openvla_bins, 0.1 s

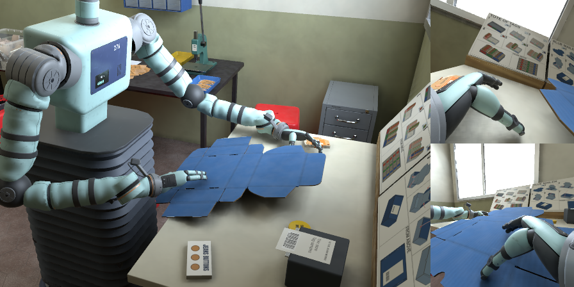R -78 104 1225, 39 12 91, 90 -24 -36, 81, tips 12 -11 102, 18 89 104, 3 90 105. L 296 27 1363, 13 74 -66, -99 17 0, 81, tips 13 10 103, 18 -89 104, 3 -90 105. Base. Camera 1462, 2 -88 -47

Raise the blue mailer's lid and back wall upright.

128 128 128 128 128 128 255 128 128 128 128 128 128 128 128 128 127 130 125 128 129 129 255 128 128 128 128 128 128 128 128 128 128 128 128
